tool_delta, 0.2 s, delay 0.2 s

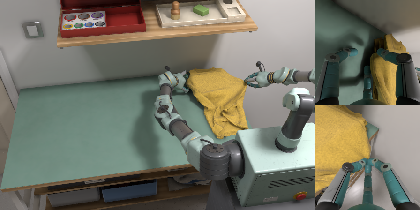R 510 1158 1372, -57 61 55, 82 36 44, 0, tips 0 -7 148, 5 4 148, -7 6 148. L 158 1181 1381, 43 62 66, 38 -78 49, 54, tips 0 35 147, 30 -18 146, -30 -17 147. Base. Camera 1993, 1 70 71, 100 -1 0

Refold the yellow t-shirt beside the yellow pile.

R500500500500500500540t500529479i467480470m534479470 L499506507500500493499t500500500i500500500m500500500 B500500500
